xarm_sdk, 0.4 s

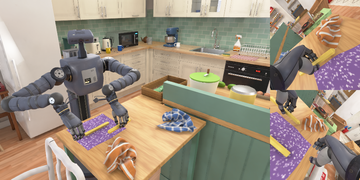R 502 -346 77, 0 2 -100, 98 19 0, 35, tips 15 22 124, 21 72 125, 4 72 125, -12 73 122, -28 75 110. L 579 -117 59, 3 0 -100, -100 3 -3, 17, tips 15 -31 124, 21 -63 126, 4 -63 126, -13 -61 122, -28 -59 109. Base. Camera 1286 -701 679, -64 66 -40, 72 69 -2
right.set_servo_cartesian([502.2, -345.6, 76.8, 179.8, -1.3, 100.7])
right.set_gripper_position(311)
right.move_thumb(15.1, 21.9, 124.1)
right.move_index(21.4, 72.3, 125.5)
right.move_middle(4.3, 71.8, 125.1)
right.move_ring(-12.4, 72.7, 121.7)
right.move_little(-27.8, 75.0, 109.5)
left.set_servo_cartesian([579.0, -117.4, 58.6, -178.3, -0.2, -91.6])
left.set_gripper_position(153)
left.move_thumb(14.9, -30.6, 124.2)
left.move_index(20.7, -63.2, 125.6)
left.move_middle(3.7, -62.7, 125.6)
left.move_ring(-12.9, -61.0, 121.6)
left.move_little(-27.9, -59.2, 109.2)
base.move(0.0, 0.0, 0.0)

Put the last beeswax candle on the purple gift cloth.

right.set_servo_cartesian([502.4, -345.4, 77.2, 179.8, -1.3, 100.7])
right.set_gripper_position(310)
right.move_thumb(15.2, 22.4, 124.1)
right.move_index(21.4, 72.4, 125.5)
right.move_middle(4.3, 71.9, 125.0)
right.move_ring(-12.4, 73.5, 121.7)
right.move_little(-27.8, 75.1, 109.5)
left.set_servo_cartesian([543.5, -158.8, 56.5, -179.7, -0.2, -91.6])
left.set_gripper_position(23)
left.move_thumb(15.2, -45.7, 119.8)
left.move_index(20.2, -53.9, 122.9)
left.move_middle(4.1, -58.0, 123.4)
left.move_ring(-12.4, -58.8, 121.2)
left.move_little(-27.9, -59.9, 109.2)
